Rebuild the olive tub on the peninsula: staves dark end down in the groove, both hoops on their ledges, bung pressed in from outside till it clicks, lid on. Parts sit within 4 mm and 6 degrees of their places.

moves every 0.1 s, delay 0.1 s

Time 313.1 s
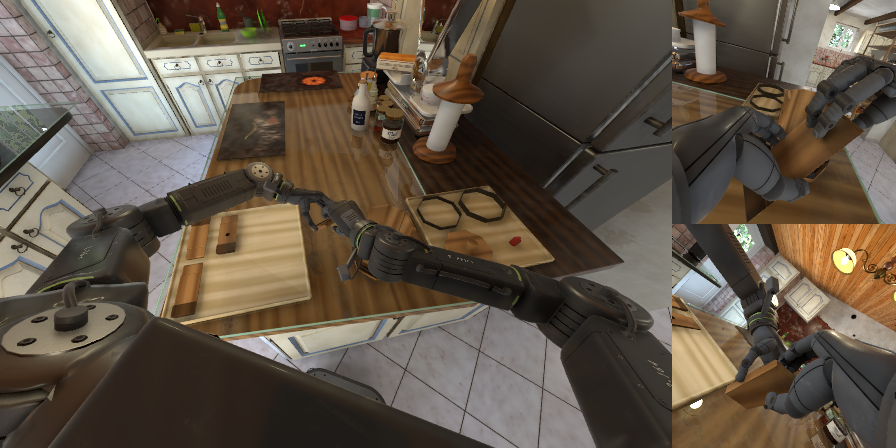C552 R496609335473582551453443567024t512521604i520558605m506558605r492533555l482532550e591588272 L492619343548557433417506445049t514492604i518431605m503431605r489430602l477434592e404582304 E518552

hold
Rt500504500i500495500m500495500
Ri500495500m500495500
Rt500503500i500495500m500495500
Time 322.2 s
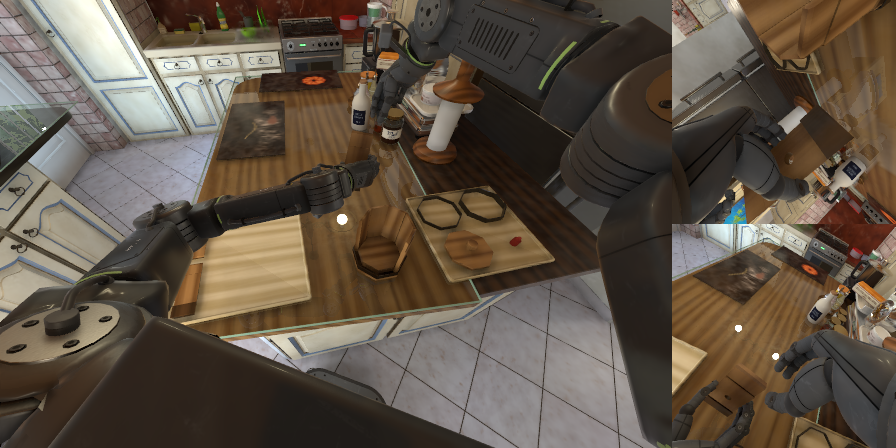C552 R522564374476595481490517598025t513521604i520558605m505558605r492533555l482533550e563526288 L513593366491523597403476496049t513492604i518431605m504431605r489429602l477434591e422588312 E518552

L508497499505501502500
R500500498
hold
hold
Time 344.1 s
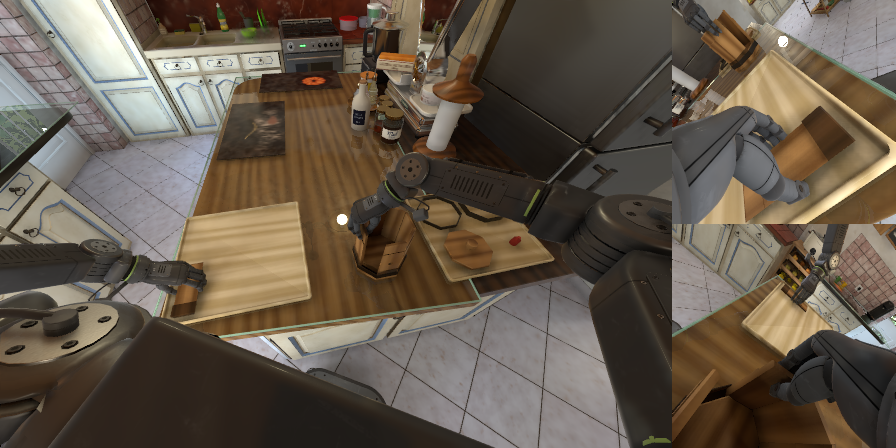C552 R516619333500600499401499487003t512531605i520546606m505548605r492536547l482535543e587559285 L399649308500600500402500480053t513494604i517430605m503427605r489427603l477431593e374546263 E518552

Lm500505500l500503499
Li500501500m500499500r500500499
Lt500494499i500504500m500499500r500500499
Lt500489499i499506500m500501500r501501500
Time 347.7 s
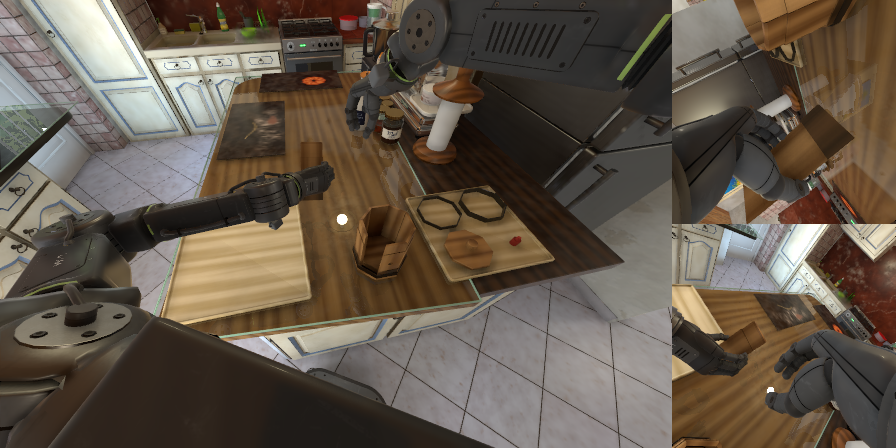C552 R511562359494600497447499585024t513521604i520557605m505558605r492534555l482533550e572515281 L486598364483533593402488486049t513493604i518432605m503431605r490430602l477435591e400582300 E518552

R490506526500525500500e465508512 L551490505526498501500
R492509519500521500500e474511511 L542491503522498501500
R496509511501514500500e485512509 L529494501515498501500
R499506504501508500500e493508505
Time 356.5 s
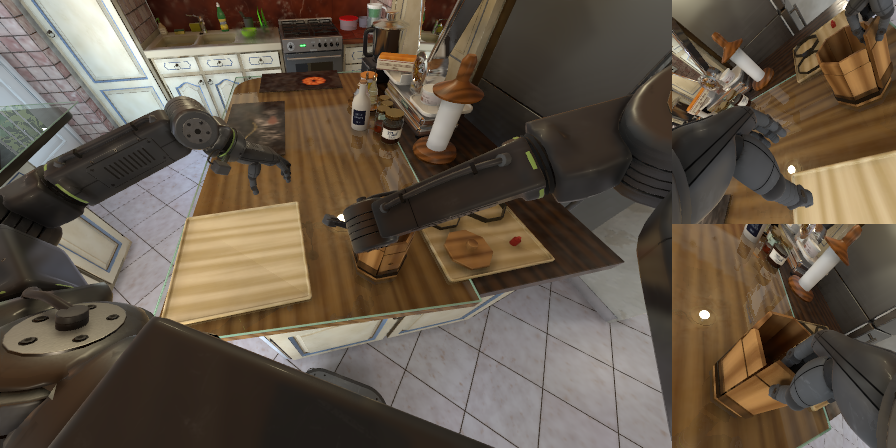C552 R522612322500600500555500584003t513530604i520545606m506545606r492535547l482535543e569524287 L460594352500600500417500445068t512501604i517420605m504420605r489420602l477419589e386562291 E518552

R505505507499499499500
R503507504t502512496m499492496r500501499
R502510501
R500513497
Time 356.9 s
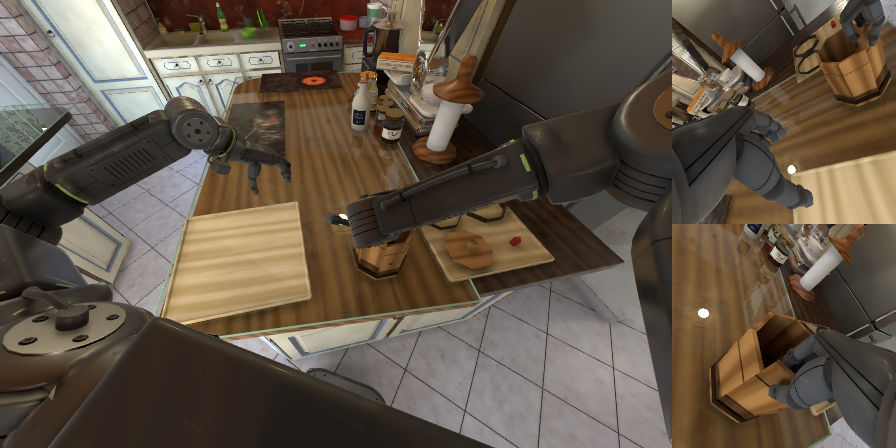C552 R523615324501600499554501584003t513530604i520545606m506545606r492536547l482535543e569526287 L460594352500600500417500445068t512501604i517420605m504420605r489420602l477419589e386562291 E518552

R498514495
R498511495
hold
hold
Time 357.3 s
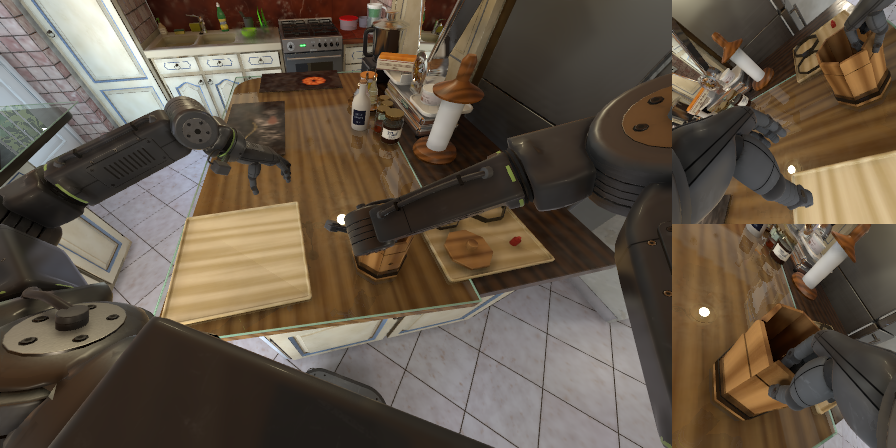C552 R523619324501600499554500584003t513530604i520545606m506545606r492536547l482535543e568529289 L460594352500600500417500445068t512501604i517420605m504420605r489420602l477419589e386562291 E518552

hold
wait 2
Rt501506498i499497498m499496498
Rt501500500i500500501m500499500
Rt500499500i500501500m500501500
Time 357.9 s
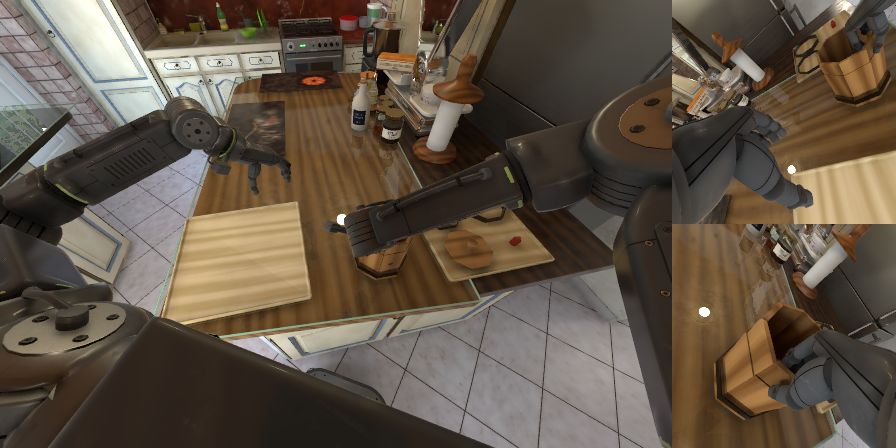C552 R523619324501600499554500584004t513529604i520545605m505545606r492536547l482535543e568529289 L460594352500600500417500445068t512501604i517420605m504420605r489420602l477419589e386562291 E518552

Rt500499500i500502500m500502500
Rt500498500i500502499m500503500
Rt500498500i500505500m500503500
Rt500492500i500514498m500511500r500499503l500500502
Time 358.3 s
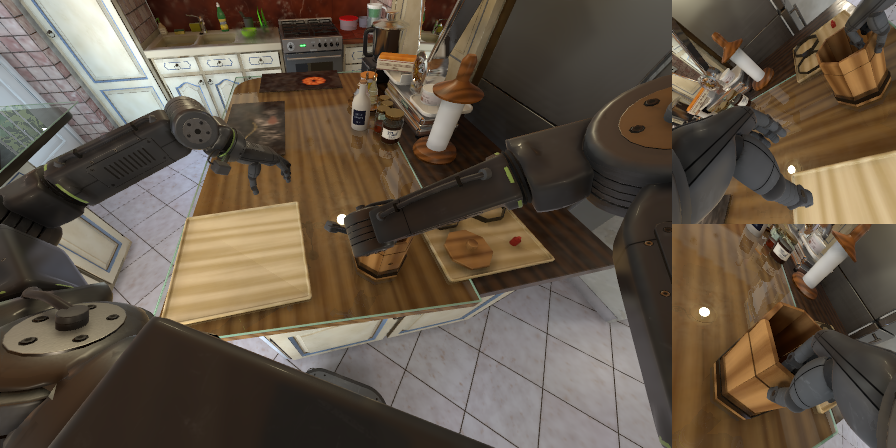C552 R523619324501600499554501584008t513526605i520545606m506547606r492536547l482535543e568529289 L460594352500600500417500445068t512501604i517420605m504420605r489420602l477419589e386562291 E518552

Rt500491500i501516499l500499503
Rt500495500i501512499r500498506l501498503
Rt499500500i500503500r500500503l500499504
Rr500500503
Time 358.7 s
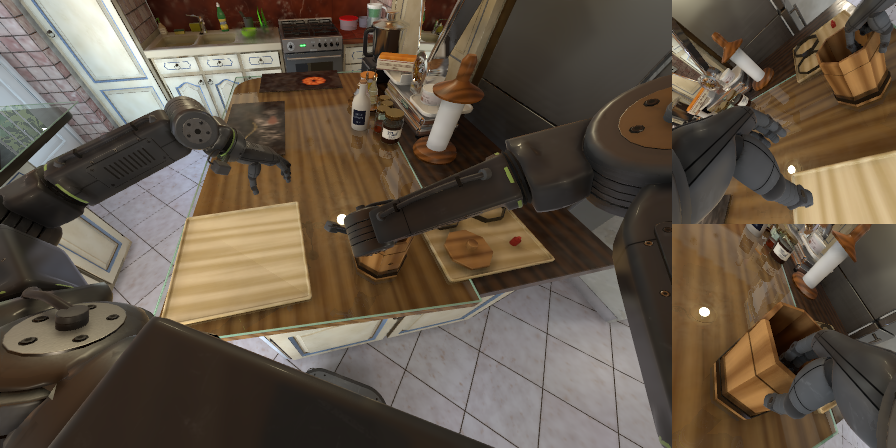C552 R523619324501600499554501584027t513519605i520560606m506557606r492534552l482533546e568530289 L460594352500600500417500445068t512501604i517420605m504420605r489420602l477419589e386562291 E518552

Rt500502500m500500499r500500502l500500503
R501491498t500501500e498492498
R501476498r500500501
R501462498r500500501
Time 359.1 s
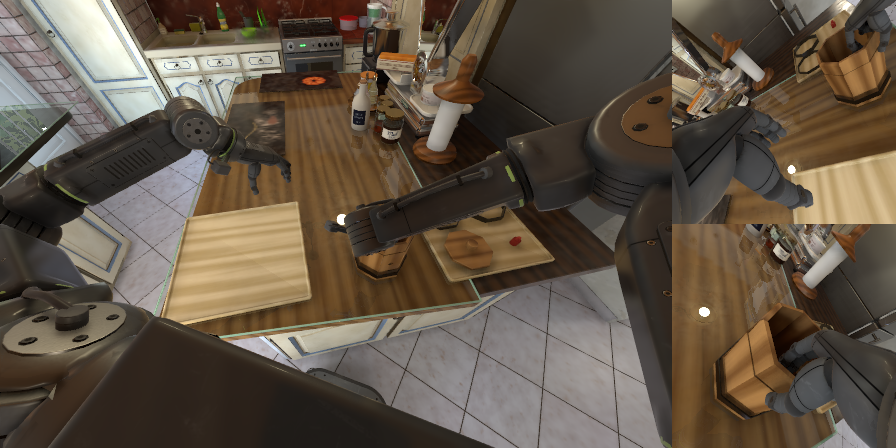C552 R523618323501600498554501584025t513521605i520558606m506557605r492534554l482533549e568529289 L460594352500600500417500445068t512501604i517420605m504420605r489420602l477419589e386562291 E518552

R501454498e501463484 L500499498
R500452498e498460482
R500452499r500499501e498463481
R500461498
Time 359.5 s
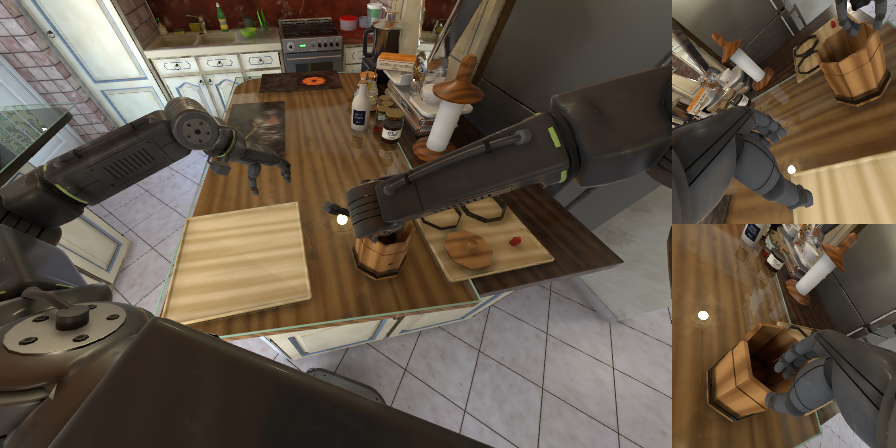C552 R523604323501600499554500584025t513521605i520558606m506558605r492534555l482533550e569518284 L460595352500600500417500445068t512501604i517420605m504420605r489420602l477419589e386562291 E518552

R501475499
hold
R501496499
hold
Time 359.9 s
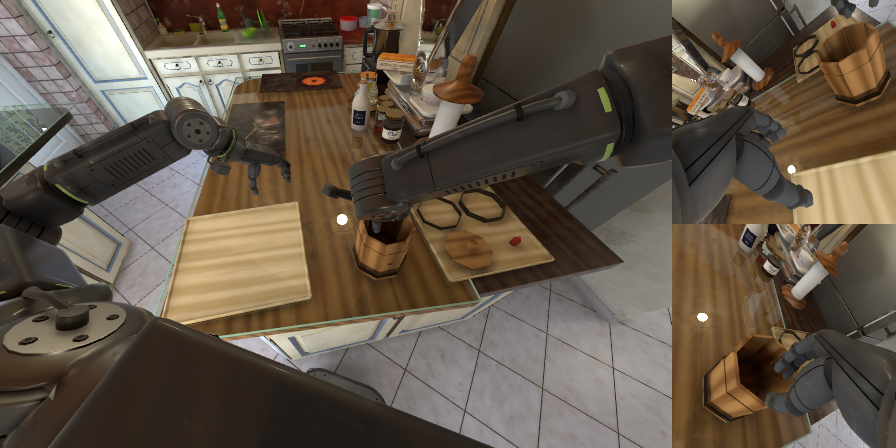C552 R523596324501600499554500584025t513521605i520558606m506558605r492534556l482533550e570511280 L460595352500600500417500445068t512501604i517420605m504420605r489420602l477419589e386562291 E518552

hold
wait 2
B500498501
B500494505
B501487510
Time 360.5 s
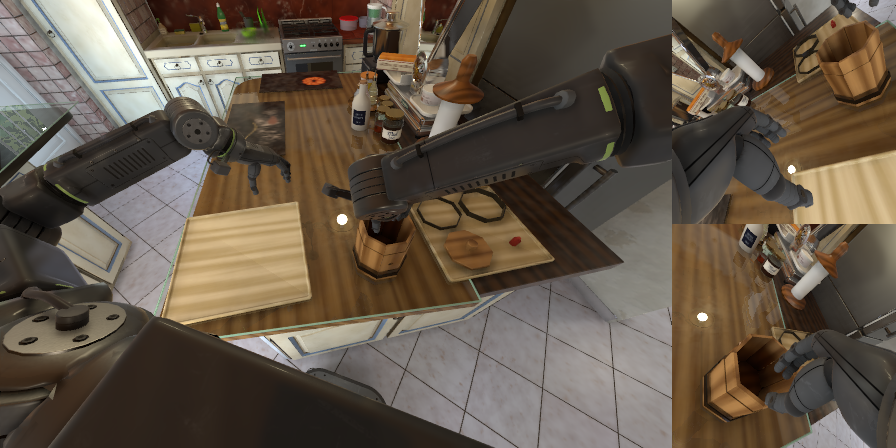C552 R523596323501600499554500584025t513521605i520558606m506558605r492534556l482533550e570511280 L460595352500600500417500445068t512501604i517420605m504420605r489420602l477419589e386562291 E518552

B502479515
B503472519
B503465524
B503459529
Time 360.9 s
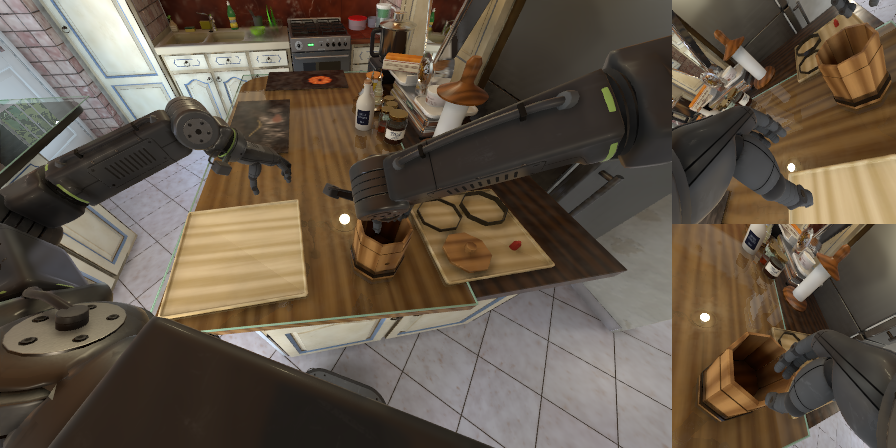C552 R524596323501600499554500584025t513521605i520558606m506558605r492534556l482533550e571511280 L461595352500600500417500445068t512501604i517420605m504420605r489420602l477419589e387562291 E518552

B504454533
B505449537
B506443541
B507439544
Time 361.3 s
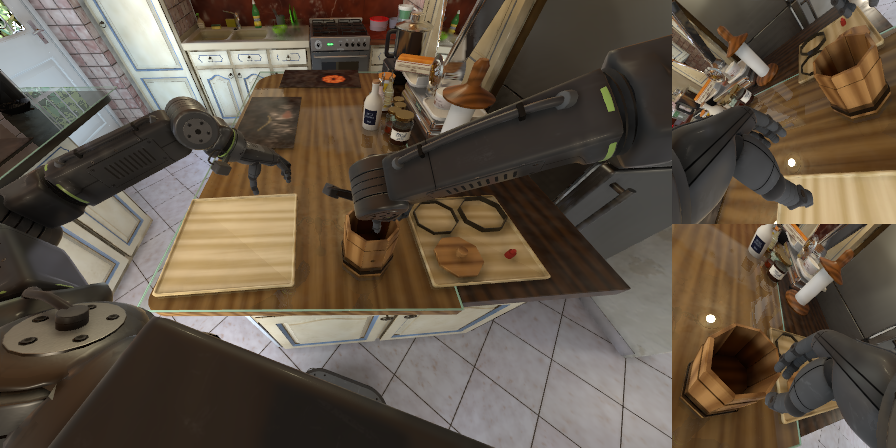C552 R523596323501600499554500584025t513521605i520558606m506558605r492534556l482533550e571511280 L461595352500600500417500445068t512501604i517420605m504420605r489420602l477419589e386562291 E518552

B507436546
B507433548
B507430550
B508428551
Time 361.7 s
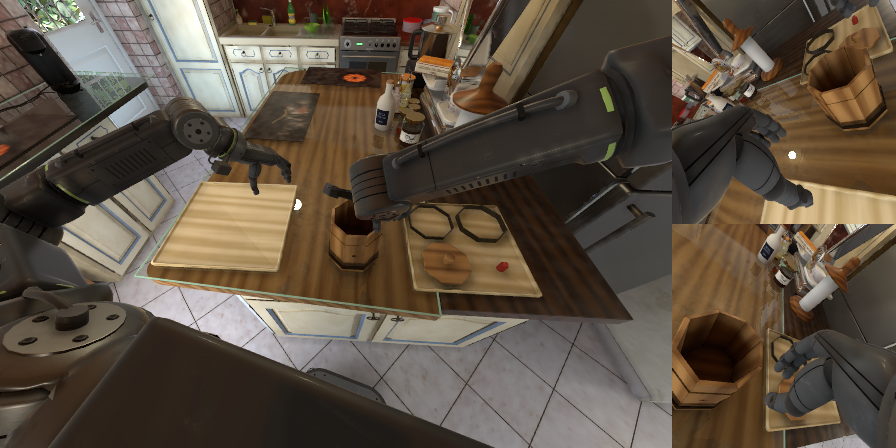C552 R523596324501600499554501584025t513521605i520558606m506558605r492534556l482533550e570511280 L460595352500600500417500445068t512501604i517420605m504420605r489420602l477419589e386562291 E518552

B508428551
B508428551
B508429551
B508430550
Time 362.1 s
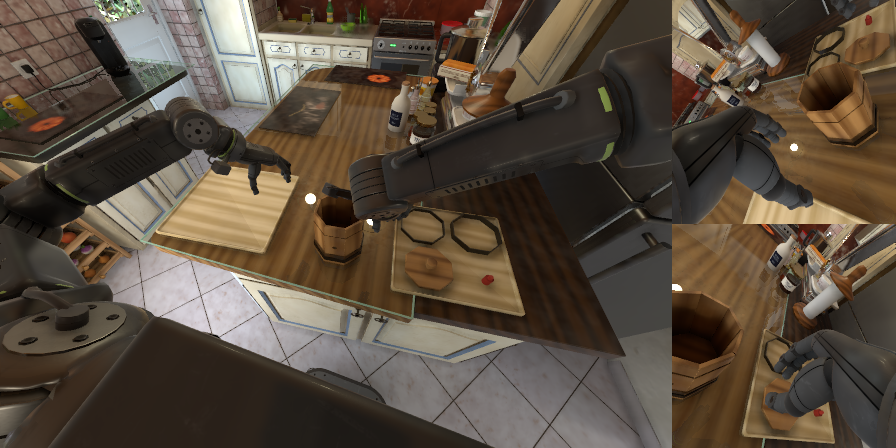C552 R523596324501600499554500584025t513521605i520558606m506558605r492534556l482533550e570512281 L460595352500600500417500445068t512501604i517420605m504420605r489420602l477419589e386562292 E518552

B508432549
B507435547
B506438544
B506442541
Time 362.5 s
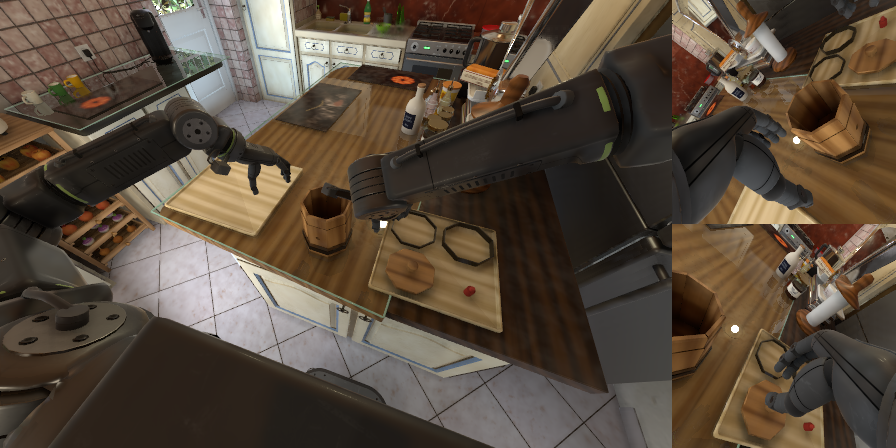C552 R523596324501600499554501584025t513521605i520558606m506558605r492534556l482533550e569512281 L460595352500600500417500445068t512501604i517420605m504420605r489420602l477419589e385562291 E518552

B506447538
B505453534
B504458530
B503464526
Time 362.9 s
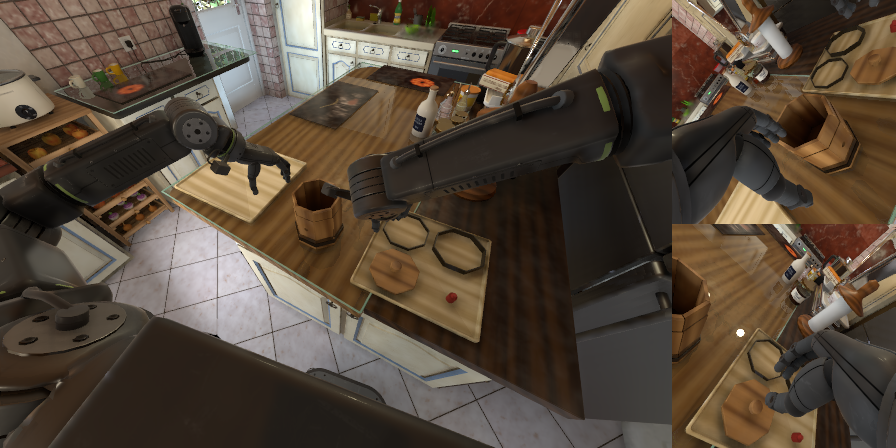C552 R522596324501600499554501584025t513521605i520558606m506558605r492534556l482533550e569511281 L460594352500600500417500445068t512501604i517420605m504420605r489420602l477419589e385562291 E518552

B502471521
B502478516
B501485511
B500492506
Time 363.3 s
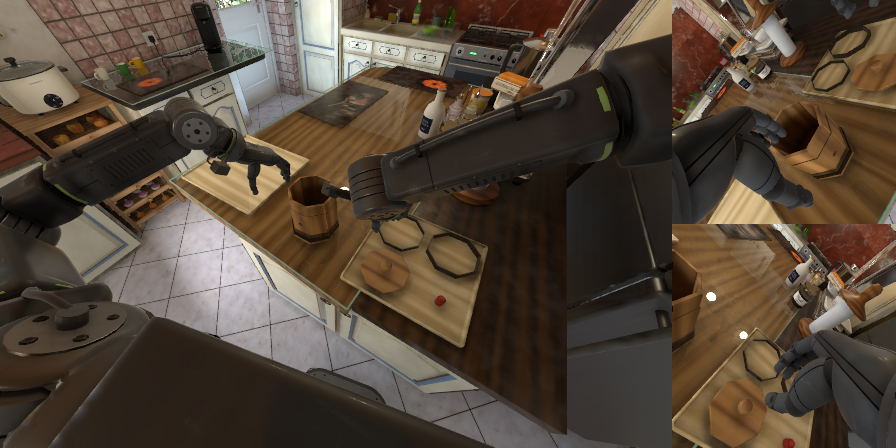C552 R522596324501600499554500584025t513521605i520558606m506558605r492534556l482533550e569511281 L460594352500600500417500445068t512501604i517420605m504420605r489420602l477419589e385562291 E518552

hold
hold
hold
hold
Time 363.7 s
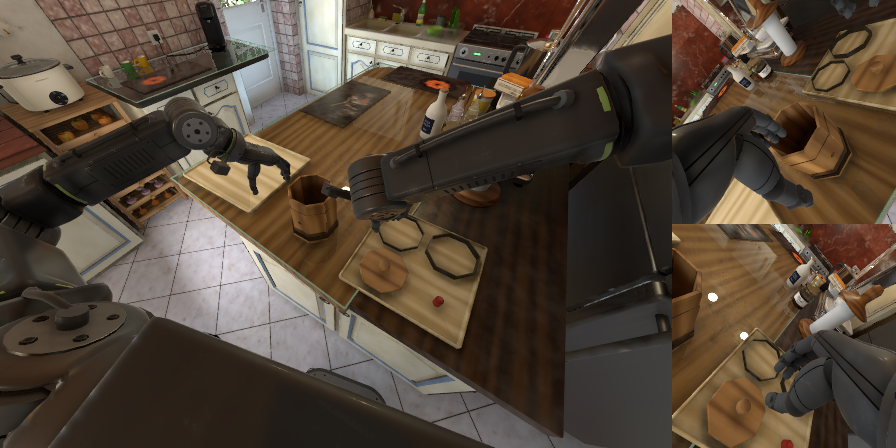C552 R523596323501600499554500584025t513521605i520558606m506558605r492534556l482533550e569511280 L460595352500600500417500445068t512501604i517420605m504420605r489420602l477419589e385562291 E518552

hold
hold
hold
hold
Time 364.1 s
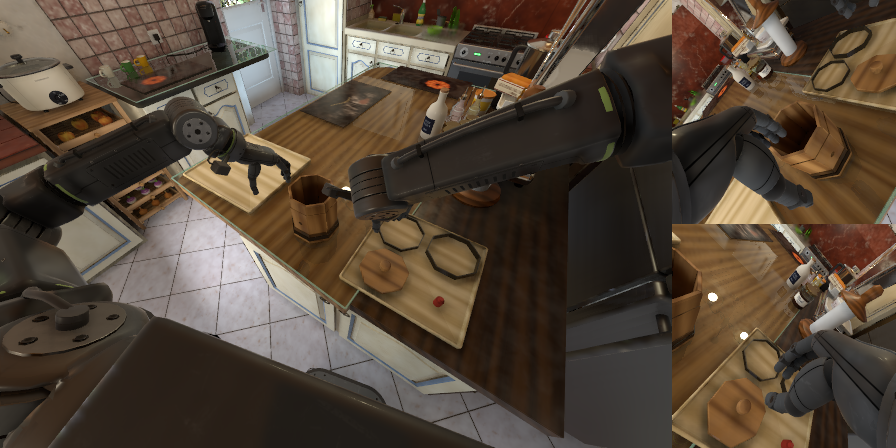C552 R523596323501600499554501584025t513521605i520558606m506558605r492534556l482533550e570511280 L460595352500600500417500445068t512501604i517420605m504420605r489420602l477419589e386562291 E518552

hold
Lm500501500
Lt500502500i499497500m499510499r500506500l500502501
Lt500505500i497494500m500532485r500525493l502517503
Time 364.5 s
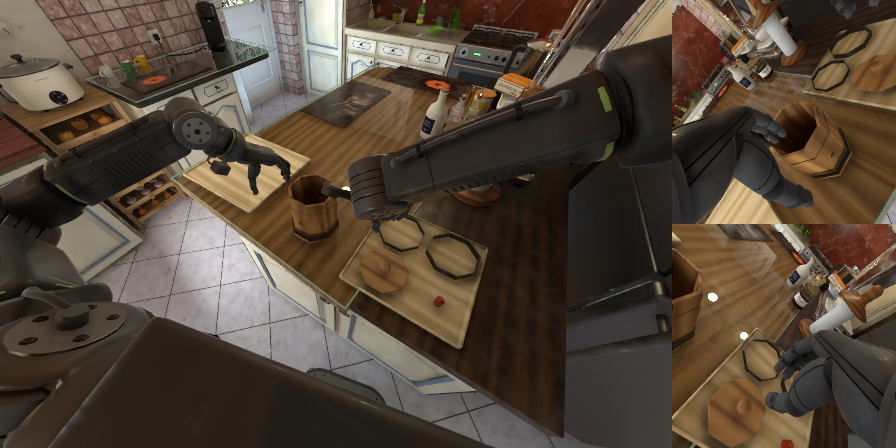C552 R523596323501600499554500584025t513521605i520558606m506558605r492534556l482533550e570511280 L460595352500600500417500445068t512501604i517420605m504421605r489420602l477419589e386562291 E518552

Lt500508499i496492498m501538469r501542475l505540494
Lt501507499m502529465r502536460l506545472
Li498497499m501512476r501519462l503527461
Lr501504479l501508470
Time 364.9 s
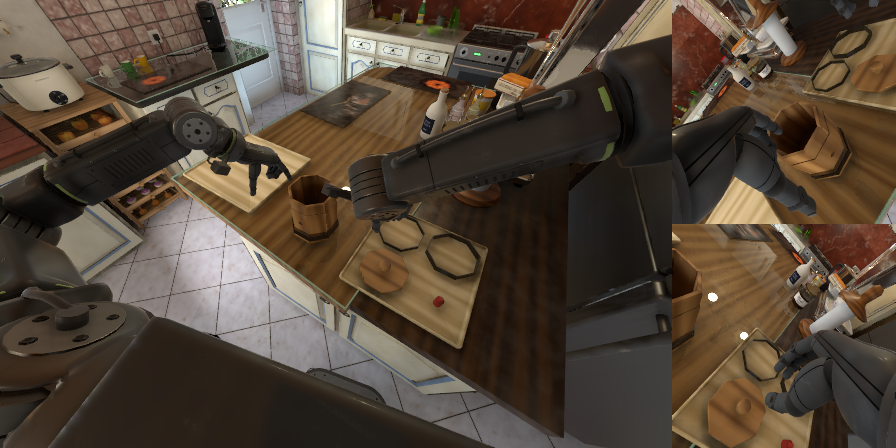C552 R523596323501600499554501584025t513521605i520558606m506558605r492534556l482533550e570511280 L460595352500600500417500445060t512509604i514413604m504460576r491462578l481460582e386562291 E518552

Lm500501495l500499486
Lm500500496r500500498
Rt500499500i500501500 Ll500499498
Rt500493501i499509501m499494497 Lr500500499l500500498
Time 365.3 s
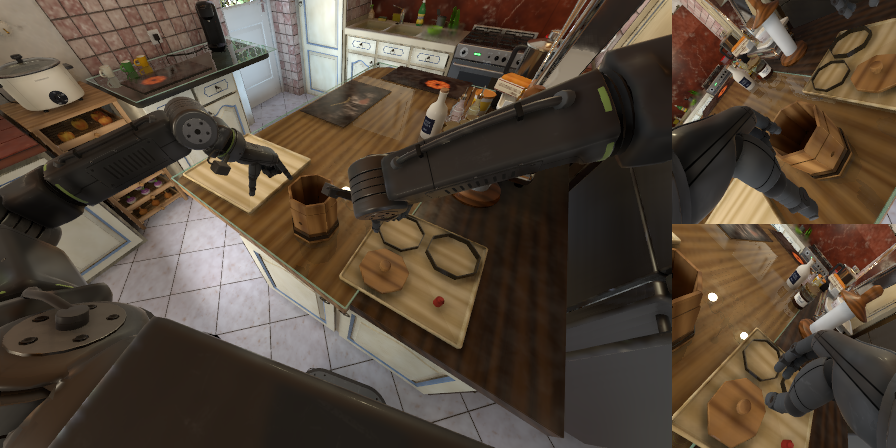C552 R523596323501600499554500584025t513521605i520558606m506558605r492534556l482533550e570511280 L460595352500600500417500445061t513511603i513411604m505464564r491466557l482467552e386562291 E518552

Rt500482501i497520501m499482482
Rt500474500i496526499m499481469
Rt500476498i497521497m499489467
Rm500496477
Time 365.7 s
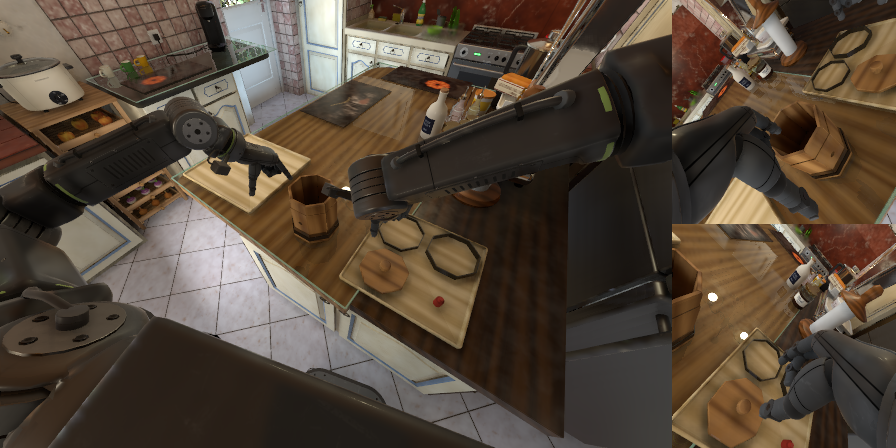C552 R523596323501600499554500584042t513504606i518577607m504541587r492534556l482533550e570511280 L460595352500600500417500445061t513511603i513411604m505463563r491466556l482467550e386562291 E518552

Ri496504498m501499490
Rm501499495
hold
hold
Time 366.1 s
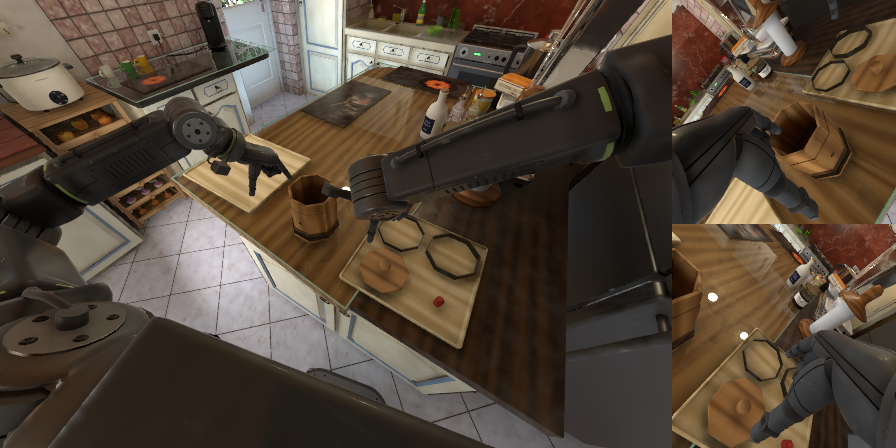C552 R523596323501600499554500584060t513490603i513588604m505537564r492534556l482533550e570511280 L460595352500600500417500445061t513511603i513411604m505463563r491466556l482467550e386562291 E518552

hold
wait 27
R524508499502500503500 L524506497
R546517500504499506500 L546512496
R564525500505499509500e561515481 L566517495499499499500
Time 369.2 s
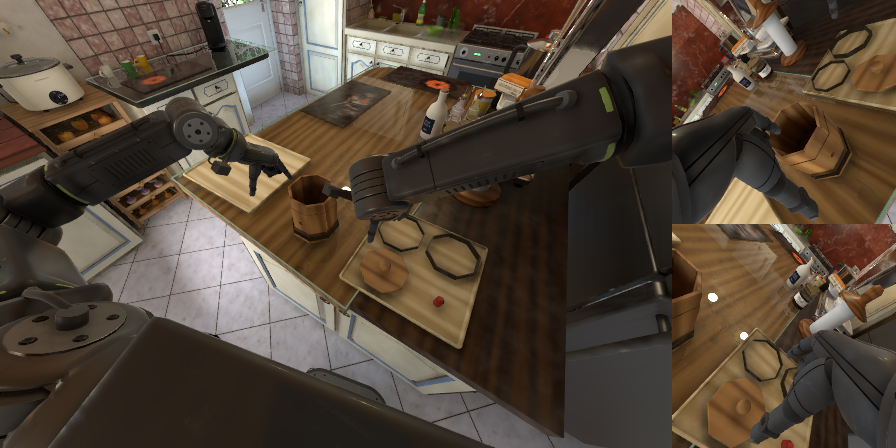C552 R524596324501600499554500584060t513490603i513589604m505536562r492534556l482533550e571512280 L462595352500600500417500445061t513511603i513411604m505463563r491466556l482467550e387563292 E518552

R571527500505499510500e570526475 L573518494498497498500
R571528499505499510500e578541468 L573519494497495496500
R569528498505500510500e580556460 L570520493496494495500
R568529498506500509500e575565451 L569521493495493494500
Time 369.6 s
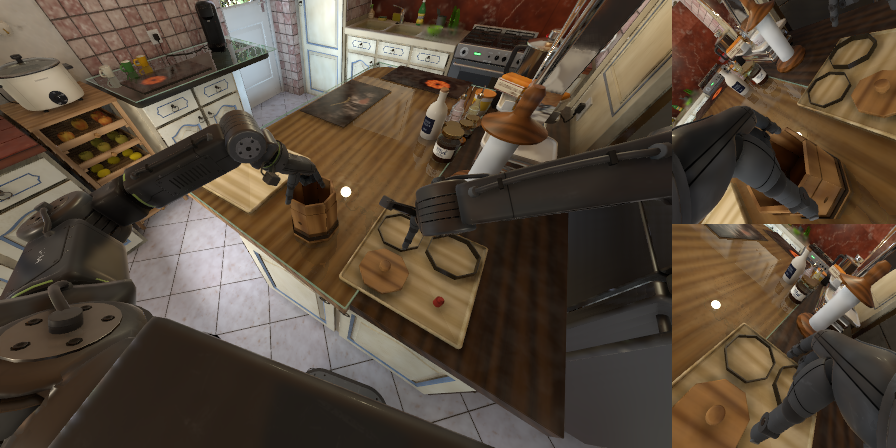C552 R545604324490599504553502585060t512490603i513589604m505536562r492534556l482533550e593519272 L483601350502600498418500442061t513511603i513411604m505463563r491466556l482467550e399575303 E518552

R569530499506501509500e565563443 L569522493494492493500
R570532499507501509500e552558440 L569523493494492493500
R570533499507501509500e538547443 L568524494494492493500
R567534499507501508500e527536450 L568525494494492493500
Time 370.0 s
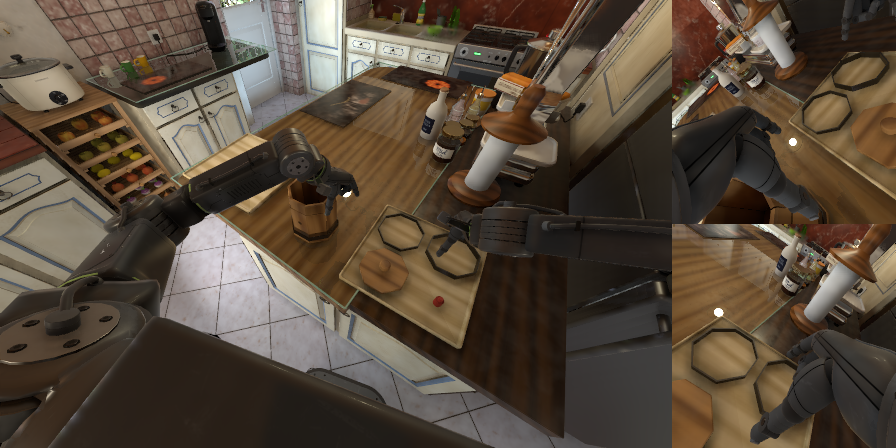C552 R567614325479597511553502585060t512490603i513589604m505536562r492534556l482533550e616539255 L506608349509599491423501436061t513511603i513411604m505463563r491466556l482467550e416585311 E518552

R562535499507501508500e519534457 L567527494495492493500
R556536499507501508500e512531465 L566528494495492493500e538517501
R551537499507501509500 L564528495495492493500e556520498
R542539499507501508500 L563528496494492493500
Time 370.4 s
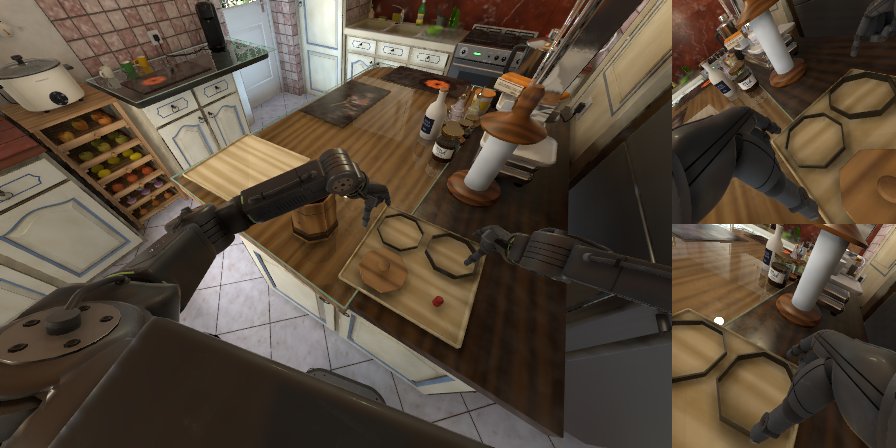C552 R587626325469594518553501585060t512490603i513589604m505536562r492534556l482533550e623551239 L529617347517597485429502429061t513511603i513411604m505463563r491466556l482467550e434592314 E518552

R532539499506501507500 L561528495494492493500
R519528500 L558528495494492493500
R508515500 L554528496494492493500
L550529496494492493500
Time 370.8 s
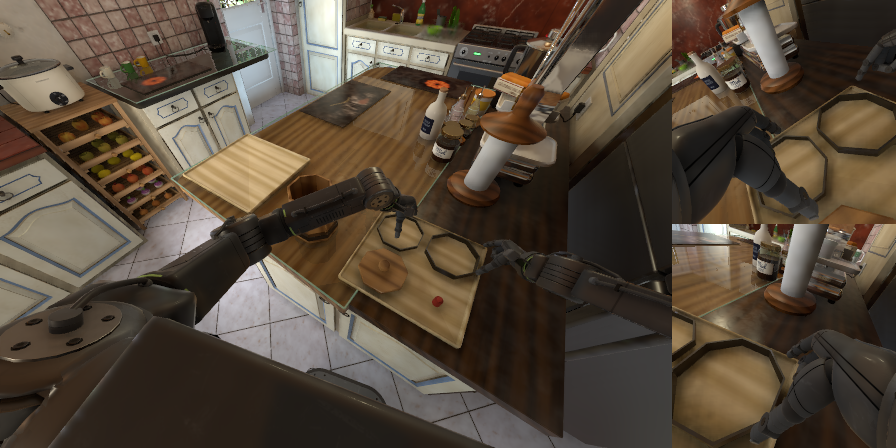C552 R599639325462589524554500584060t512490603i513589604m505536562r492534556l482533550e624559235 L550626346526595480436501423061t513511603i513411604m505463563r491466556l482467550e452598312 E518552

L546529496494492493500
L538527497495493493500
L528524498496494495500
L516516499498496496500
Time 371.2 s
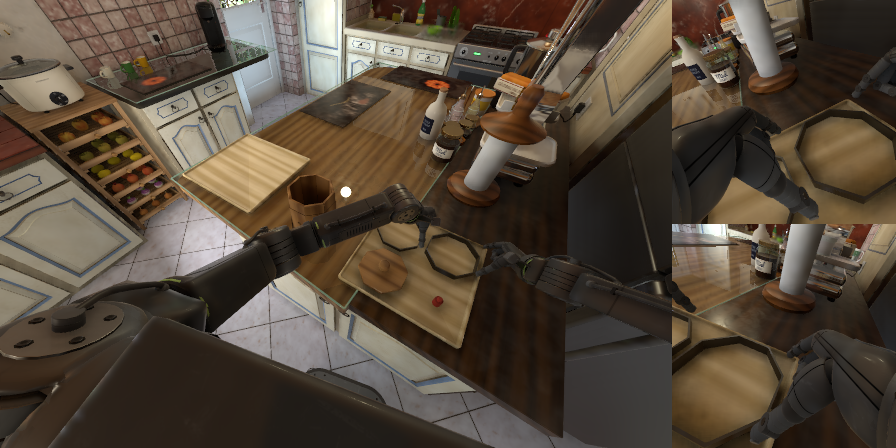C552 R600640325462589525554500584060t512490603i513589604m505536562r492534556l482533550e624560235 L567635344534591476443500418061t513511603i513411604m505463563r491466556l482467550e468601307 E518552

L506509499
hold
hold
hold
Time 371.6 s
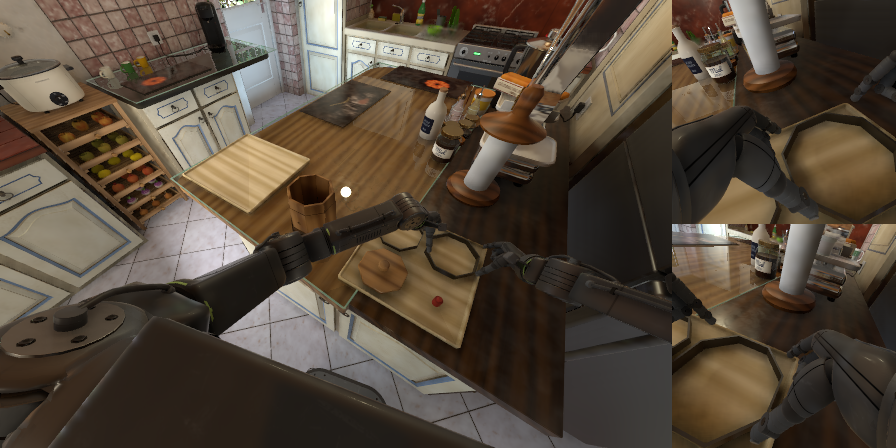C552 R600640326462589525554500584060t512490603i513589604m505536562r492534556l482533550e624560235 L571640344538589475445500416061t513511603i513411604m505463563r491466556l482467550e472602305 E518552

hold
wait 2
R497499499 L497499500
L496499500
hold
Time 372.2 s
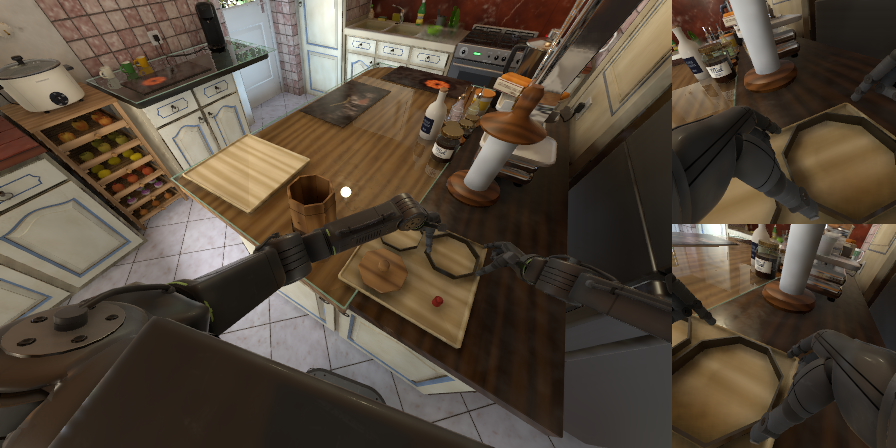C552 R600640326462589525554500584060t512490603i513589604m505536562r492534556l482533550e624560235 L571640344538589475445500416061t513511603i513411604m505463563r491466556l482467550e472602305 E518552

hold
hold
hold
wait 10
R498504500 L499504499
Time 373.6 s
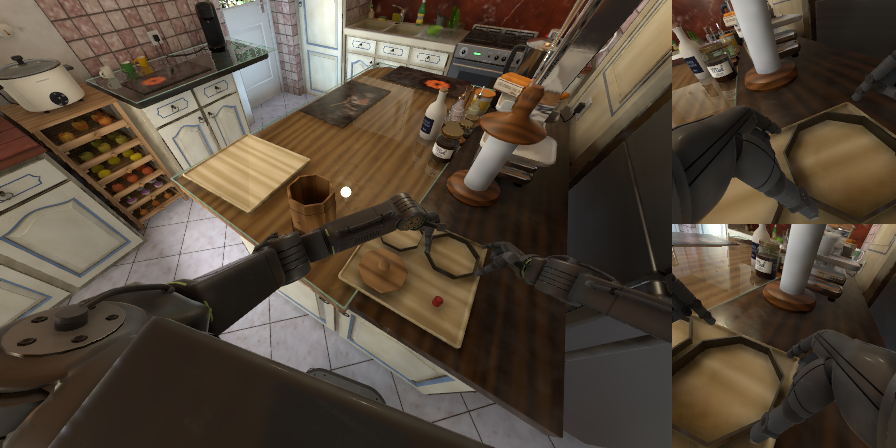C552 R599640325462589525554500584060t512490603i513589604m505536562r492534556l482533550e624560235 L571640344538589475445500416061t513511603i513411604m505463563r491466556l482467550e471602305 E518552

R498510500 L499510499
R498514500 L499514499
R498515500 L500516500
R498515500 L501515499
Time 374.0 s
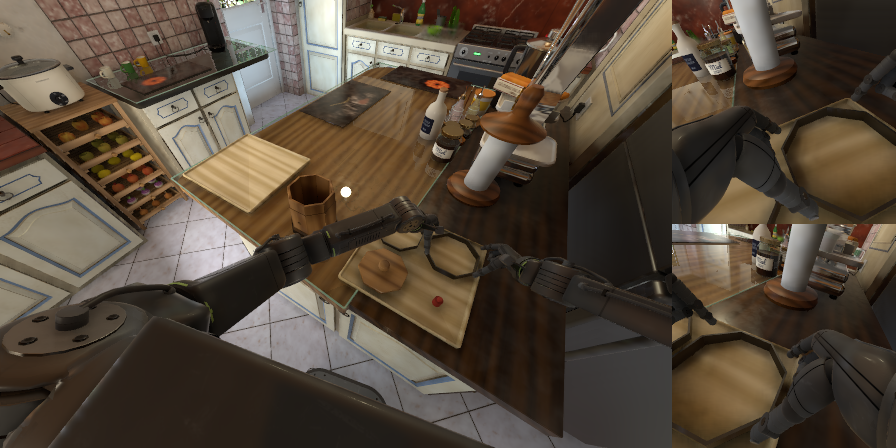C552 R599643326462589525554500584060t512490603i513589604m505536562r492534556l482533550e623562236 L571643344538589475445500416061t513511603i513411604m505463563r491466556l482467550e472602304 E518552

R497515501 L501515498
L501510497
R497505500
hold
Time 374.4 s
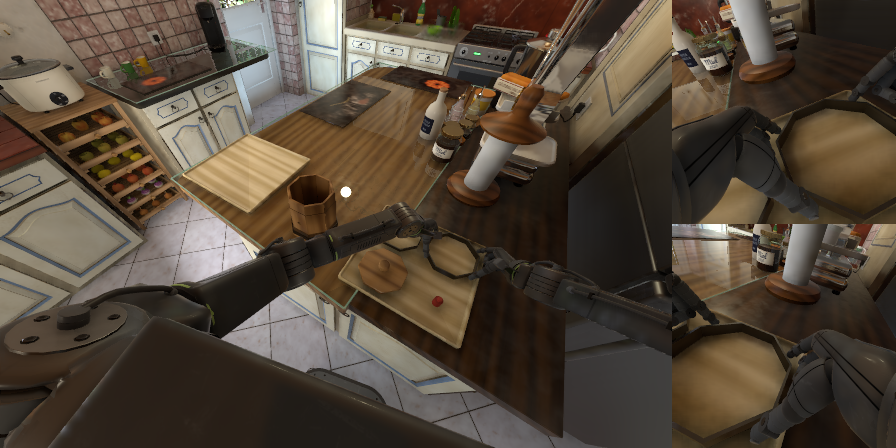C552 R599648326462589525554500584060t512490603i513589604m505536562r492534556l482533550e622566237 L572648344538589475445500416061t513511603i513411604m505463563r491466556l482467550e473603303 E518552

Rt500507502i500492502 Lt499497501i500502501
Rt500510502i500490502 Lt499492501i500508501
Rt500508501i500491501 Lt500489501i500511501
Rt500502501i500496501 Lt500497501i500503501
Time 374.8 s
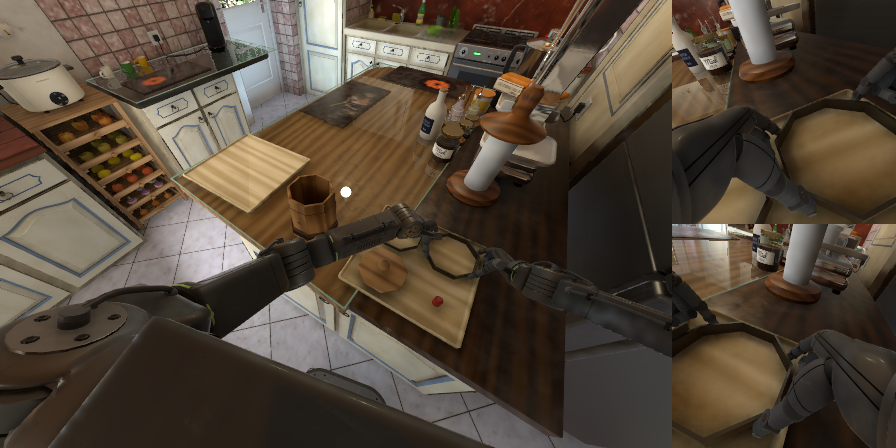C552 R599648326462589525554500584052t512495604i512583605m505536562r492534556l482533550e622566237 L572648344538589475445500416055t512507604i512415605m505463563r491466556l482467550e474603302 E518552

Rt502507502i501491502m500500499r500500499l500500499 Lt502493502i501506502m500500499r500500499
Rt502514502i501485502m500500497r500500497l500500498 Lt502487503i501512503m500500497r500500497l501500498
Rt502517502i501483502l501500498 Lt502483503i501516503
Rm500500497r500500497l501500498 Lm500500497l501500498
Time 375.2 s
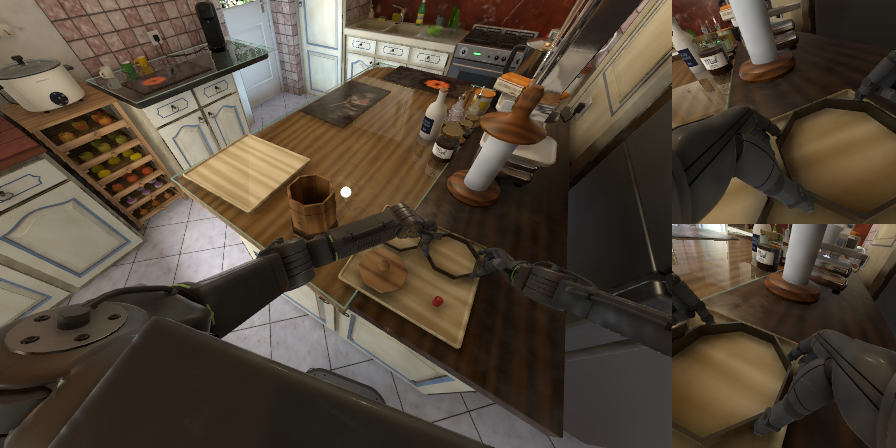C552 R599648326462589525554500584049t511497605i512580605m505537560r492534554l482533548e622566237 L571648344538589475446500416051t511504605i512418606m505463561r492466554l482467549e474603302 E518552

Rm500500497l501500498 Lt503485502i501515502m500500497r500500498l501500498
Rt504513501i502485501r500500498 Lr500500498
R497499500500500500500m500500497r500500498l500500498 Lt504486502m501500497r500500498l500500498
Lr500500498l500500498
Rt505514502m500500498r500500498l500500498 L500499498500500500500
Rm500500498r500501498l500501498 Lt505486502m500500498r500500498l500499498
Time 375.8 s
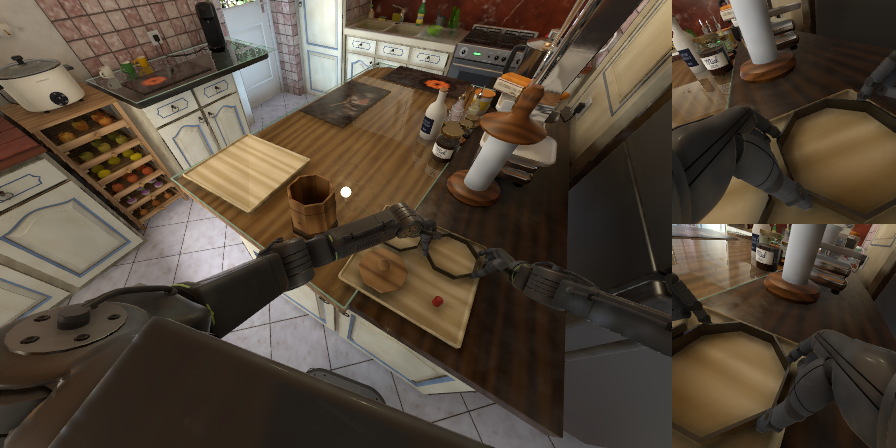C552 R599648326462589525555500584046t510499605i511579606m505537556r492533550l482533545e622566237 L571648344538589475446500416048t510503605i511420606m506463556r492467550l482467545e473603303 E518552

R497496500 L500496498
R496477501 L500477498e497494507
R496455501m500501499r499501499l500501499e505470496 L499455498m500499498r500499499l500499499e494489513
R494438501 L497438498e492484517
